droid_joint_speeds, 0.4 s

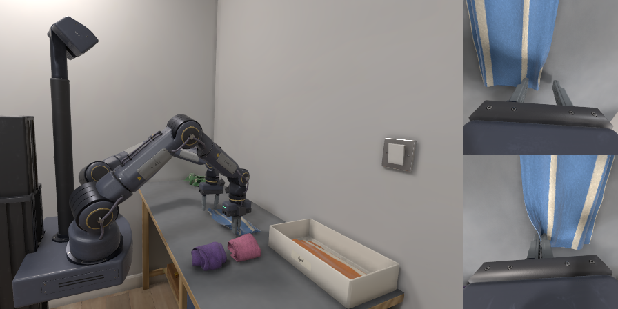R joints -14 52 -8 77 -16 55 -75, 564 -130 775, 0 0 -100, 100 7 0, 4. L joints 17 62 51 77 -63 81 -43, 549 123 788, -6 0 -100, -100 -3 6, 50. Torso joints 409. Base. Camera 83 -1029 1231, 44 89 -14, 90 -44 4

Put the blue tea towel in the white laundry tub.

[0.00, 0.00, 0.00, 0.00, 0.00, 0.00, 0.00, 0.95, 0.00, -0.03, -0.01, 0.05, -0.04, -0.07, 0.04, 0.59, 0.000, 0.000, 0.000, 0.000]
